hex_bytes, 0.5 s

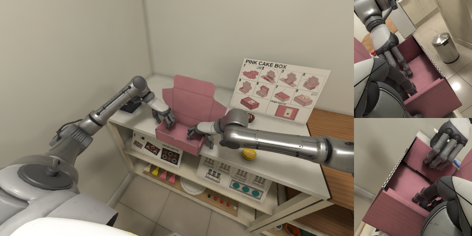R 114 559 417, -3 100 4, -83 -4 55, 103, tips 9 -7 133, 25 113 135, 6 113 135, -11 113 132. L -70 526 506, 11 99 -5, -89 12 43, 25, tips 16 -36 133, 25 -77 135, 7 -78 135, -11 -78 131. Base. Head 25 43. Camera 1434, 0 69 73, 100 0 0

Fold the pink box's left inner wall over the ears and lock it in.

8008008008008008002568008008008008008008008008008008008008048088126D17EC800F6E8077A77EA7FD8367EE8008247F3801830800800800800800800
